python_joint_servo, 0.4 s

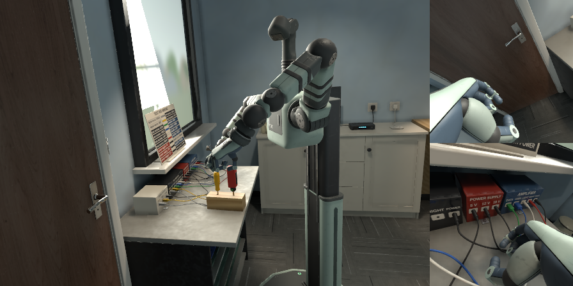R joints 102 98 32 102 11 35 -9, 349 -560 94, 47 18 -86, 13 -98 -14, 9, tips 14 24 91, 15 55 92, 5 36 62, -8 33 56. L joints 169 34 -23 107 -7 -26 -39, 476 381 407, -3 -17 -99, -99 16 0, 13, tips 14 -21 91, 14 -58 92, 6 -37 62, -8 -34 56. Torso joints 833. Base. Camera 700 1270 739, -22 -94 -25, -97 25 -8
right.servo_j([1.773, 1.711, 0.555, 1.775, 0.189, 0.614, -0.153])
right.gripper.move(0.009)
right.move_thumb(0.014, 0.024, 0.091)
right.move_index(0.015, 0.055, 0.092)
right.move_middle(0.005, 0.036, 0.062)
right.move_ring(-0.008, 0.033, 0.056)
left.servo_j([2.950, 0.592, -0.393, 1.871, -0.121, -0.450, -0.675])
left.gripper.move(0.013)
left.move_thumb(0.014, -0.021, 0.091)
left.move_index(0.014, -0.058, 0.092)
left.move_middle(0.006, -0.037, 0.062)
left.move_ring(-0.008, -0.034, 0.056)
torso.move(0.833)
base.move(0.000, 0.000, 0.000)

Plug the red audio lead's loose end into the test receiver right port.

right.servo_j([1.640, 1.706, 0.435, 1.663, -0.243, 0.174, -0.703])
right.move_thumb(0.015, 0.024, 0.091)
right.move_middle(0.006, 0.036, 0.062)
left.servo_j([2.948, 0.592, -0.392, 1.869, -0.120, -0.449, -0.675])
left.gripper.move(0.014)
left.move_middle(0.006, -0.036, 0.062)
left.move_ring(-0.009, -0.034, 0.056)
